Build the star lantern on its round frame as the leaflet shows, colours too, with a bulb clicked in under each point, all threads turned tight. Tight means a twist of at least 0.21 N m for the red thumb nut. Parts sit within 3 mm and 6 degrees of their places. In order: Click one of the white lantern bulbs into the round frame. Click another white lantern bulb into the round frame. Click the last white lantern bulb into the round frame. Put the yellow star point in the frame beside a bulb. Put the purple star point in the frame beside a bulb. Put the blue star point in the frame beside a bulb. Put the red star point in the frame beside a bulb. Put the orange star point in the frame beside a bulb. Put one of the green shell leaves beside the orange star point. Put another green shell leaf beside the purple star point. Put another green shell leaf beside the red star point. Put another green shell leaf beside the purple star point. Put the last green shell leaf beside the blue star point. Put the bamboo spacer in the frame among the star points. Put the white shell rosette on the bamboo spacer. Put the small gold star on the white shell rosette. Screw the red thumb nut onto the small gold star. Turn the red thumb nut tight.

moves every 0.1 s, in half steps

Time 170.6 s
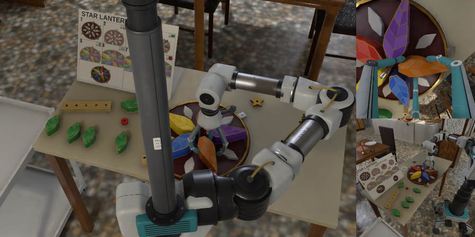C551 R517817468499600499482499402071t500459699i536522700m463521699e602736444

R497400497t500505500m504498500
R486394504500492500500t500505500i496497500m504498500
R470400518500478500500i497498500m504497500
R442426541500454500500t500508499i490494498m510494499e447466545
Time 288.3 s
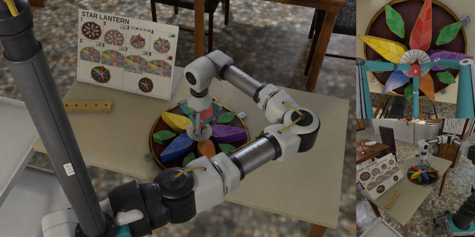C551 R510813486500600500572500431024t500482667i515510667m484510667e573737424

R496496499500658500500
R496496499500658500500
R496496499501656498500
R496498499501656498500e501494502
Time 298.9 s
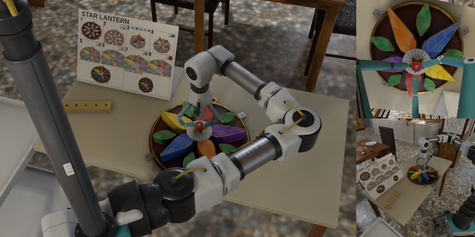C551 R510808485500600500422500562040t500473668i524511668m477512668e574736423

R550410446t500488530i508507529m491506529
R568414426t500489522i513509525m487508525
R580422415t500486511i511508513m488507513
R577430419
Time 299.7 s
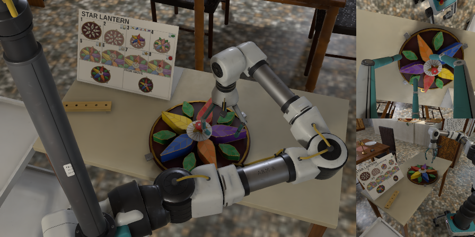C551 R529787467500600500421500562090t500449699i544526700m455526700e584732399

hold
hold
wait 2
R499498498499500502500
hold
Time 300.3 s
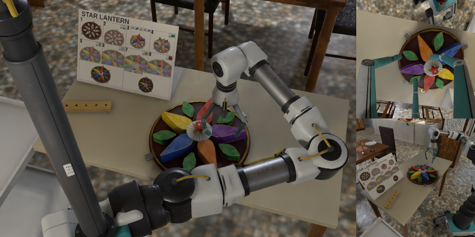C551 R529786466500600500422500562090t500449699i544526700m455526700e584732399

hold
hold
hold
hold
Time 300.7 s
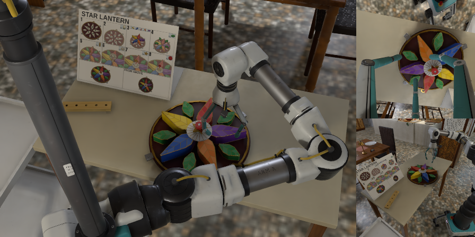C551 R529787466499600500422500562090t500449699i544526700m455526700e584732399

hold
hold
hold
hold
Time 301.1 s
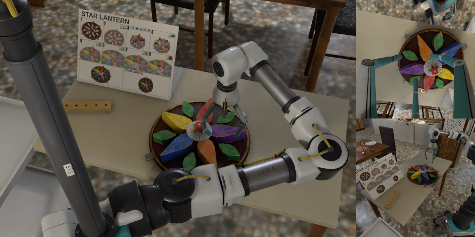C551 R529787466499600500422500562090t500449699i544526700m455526700e584732399

done
